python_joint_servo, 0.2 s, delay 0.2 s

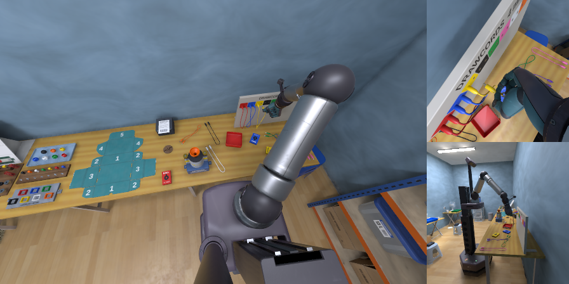R joints 37 50 9 82 6 33 52, 600 -237 223, 24 61 -76, 21 -79 -57, 0, tips 18 39 106, 19 51 108, 7 46 62, -10 44 55, -22 42 50. Torso joints 791. Base. Camera 10 145 901, 51 -5 -86, -10 -99 0
arm.servo_j([0.645, 0.868, 0.155, 1.437, 0.106, 0.578, 0.909])
arm.gripper.move(0.000)
arm.move_thumb(0.018, 0.039, 0.106)
arm.move_index(0.019, 0.051, 0.108)
arm.move_middle(0.007, 0.046, 0.062)
arm.move_ring(-0.010, 0.044, 0.055)
arm.move_little(-0.022, 0.042, 0.050)
torso.move(0.791)
base.move(0.000, 0.000, 0.000)

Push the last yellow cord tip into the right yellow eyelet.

arm.servo_j([0.644, 0.866, 0.153, 1.440, 0.106, 0.575, 0.912])
arm.move_thumb(0.020, 0.054, 0.097)
arm.move_index(0.022, 0.037, 0.098)
arm.move_little(-0.022, 0.043, 0.050)
